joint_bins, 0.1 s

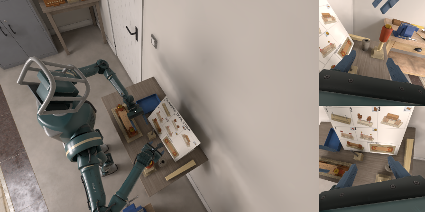R joints 75 101 -79 131 -98 47 12, 398 -352 1101, 57 24 -79, 38 -93 0, 80. L joints 68 22 -98 98 -65 12 -51, 393 -152 1020, 1 -94 -35, -100 -1 -1, 80. Torso joints 502. Base. Camera 179 -541 2189, 31 35 -88, 86 -50 10

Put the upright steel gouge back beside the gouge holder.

done
